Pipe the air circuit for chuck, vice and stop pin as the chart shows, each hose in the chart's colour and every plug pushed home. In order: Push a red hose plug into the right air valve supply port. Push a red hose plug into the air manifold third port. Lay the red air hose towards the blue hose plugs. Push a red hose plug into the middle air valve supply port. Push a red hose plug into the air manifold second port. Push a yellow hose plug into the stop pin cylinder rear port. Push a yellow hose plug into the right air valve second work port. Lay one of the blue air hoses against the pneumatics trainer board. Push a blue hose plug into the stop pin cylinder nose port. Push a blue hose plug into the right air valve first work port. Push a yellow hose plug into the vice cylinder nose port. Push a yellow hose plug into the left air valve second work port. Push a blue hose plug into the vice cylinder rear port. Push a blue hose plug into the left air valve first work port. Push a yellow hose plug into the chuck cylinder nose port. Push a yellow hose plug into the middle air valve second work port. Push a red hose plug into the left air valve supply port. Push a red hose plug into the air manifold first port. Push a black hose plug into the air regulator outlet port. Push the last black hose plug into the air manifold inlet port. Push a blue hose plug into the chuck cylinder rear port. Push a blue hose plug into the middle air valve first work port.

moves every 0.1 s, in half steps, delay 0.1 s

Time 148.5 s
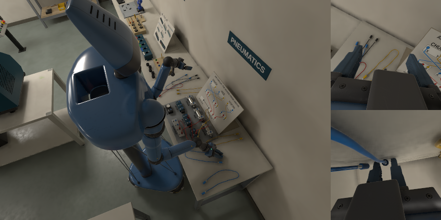C554 R571828373578557475530500595022e455771355 L519749536559564549564500423094e443771473

hold
R500502500501500502478
hold
hold
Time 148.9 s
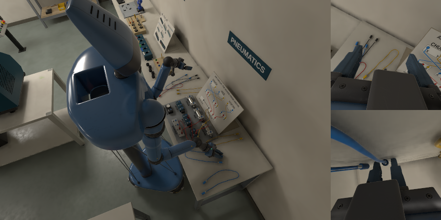C554 R571828373578558475530500595022e455771355 L519749535559564549564500423094e443771473

hold
hold
hold
hold
hold
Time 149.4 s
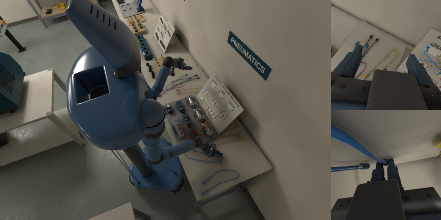C554 R571828372578558475531500595012e455771355 L519749535559564549564500423094e443771473

R501474502506504500500
R500444506513510500500
R496416514523516499500
R494398521533522498500
